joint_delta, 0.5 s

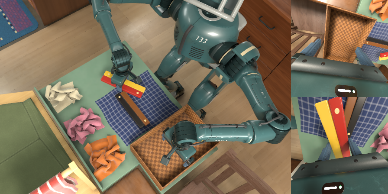R joints 104 25 -100 103 -78 83 -42, 424 -59 88, 0 0 -100, 89 46 0, 53. L joints 128 56 -114 93 111 -97 34, 460 328 205, 0 0 -100, 0 -100 0, 110. Torso joints 246. Base. Camera 734 437 1212, -28 -31 -91, -79 61 4

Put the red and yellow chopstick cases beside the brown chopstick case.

R485399496410501483680494
